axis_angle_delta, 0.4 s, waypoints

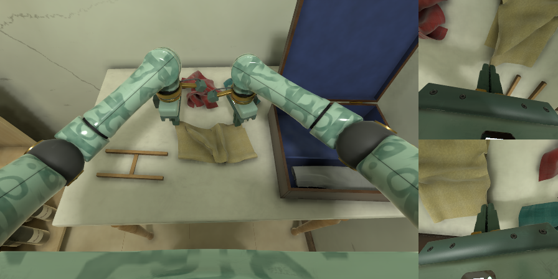R 537 -92 29, 2 0 -100, 94 34 2, 2. L 520 106 59, 3 0 -100, -100 1 -3, 2. Base. Head 0 58. Camera 134 0 565, 53 0 -85, 0 -100 0

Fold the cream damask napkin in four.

right position: -2.0 -3.0 3.7; rotation: 0.05 -0.20 -0.98 10.4; gripper: 0.3
left position: -1.2 -0.6 1.6; rotation: -0.01 -1.00 0.08 2.3; gripper: 0.3
base: 0.0 0.0 0.0
